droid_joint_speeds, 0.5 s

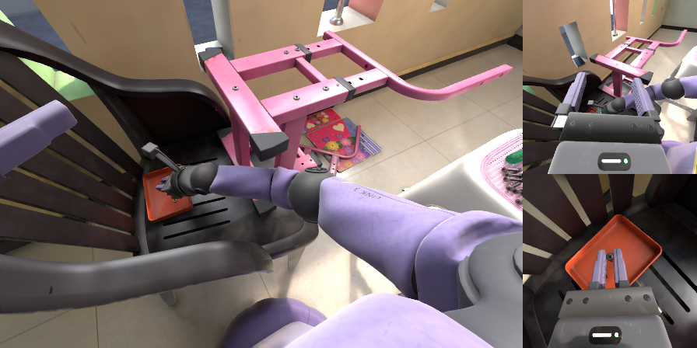R joints 69 8 -72 57 -136 19 5, 556 78 440, 56 59 -57, 73 -69 0, 11. L joints 54 42 2 146 -106 63 1, 406 75 810, 61 -79 -8, -78 -59 -21, 68. Torso joints 7. Camera 215 -30 904, 47 -24 -85, -45 -89 1

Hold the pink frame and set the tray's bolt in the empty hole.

[0.02, 0.09, 0.01, 0.23, -0.16, 0.14, 0.21, 0.87, 0.00, 0.00, 0.00, 0.00, 0.00, 0.00, 0.00, 0.00, -0.001]
